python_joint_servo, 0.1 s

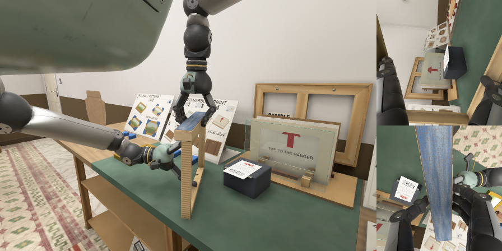R joints 101 22 -106 102 -73 6 80, 506 -62 242, 2 5 -100, 0 100 5, 38, tips 0 -26 144, 23 30 146, 0 30 146, -23 30 146. L joints 35 23 -63 60 -36 46 18, 523 -64 108, 4 -100 -3, 0 3 -100, 126, tips 0 90 131, 23 -93 137, 0 -93 137, -23 -93 137. Torso joints 867. Base. Camera -51 -179 368, 94 23 -24, 24 -97 -2
right.servo_j([1.760, 0.385, -1.853, 1.785, -1.272, 0.113, 1.397])
right.gripper.move(0.038)
right.move_thumb(0.000, -0.026, 0.144)
right.move_index(0.023, 0.030, 0.146)
right.move_middle(0.000, 0.030, 0.146)
right.move_ring(-0.023, 0.030, 0.146)
left.servo_j([0.619, 0.398, -1.106, 1.052, -0.625, 0.804, 0.307])
left.gripper.move(0.126)
left.move_thumb(0.000, 0.090, 0.131)
left.move_index(0.023, -0.093, 0.137)
left.move_middle(0.000, -0.093, 0.137)
left.move_ring(-0.023, -0.093, 0.137)
torso.move(0.867)
base.move(0.000, 0.000, 0.000)

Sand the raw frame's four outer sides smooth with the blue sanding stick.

right.servo_j([1.736, 0.420, -1.827, 1.994, -1.295, 0.053, 1.557])
right.gripper.move(0.023)
right.move_thumb(0.000, 0.005, 0.130)
right.move_index(0.023, 0.011, 0.141)
right.move_middle(0.000, 0.011, 0.141)
right.move_ring(-0.023, 0.011, 0.141)
left.servo_j([0.623, 0.399, -1.106, 1.056, -0.628, 0.794, 0.312])
left.move_thumb(0.000, 0.124, 0.094)
left.move_index(0.023, -0.110, 0.117)
left.move_middle(0.000, -0.110, 0.117)
left.move_ring(-0.023, -0.115, 0.111)
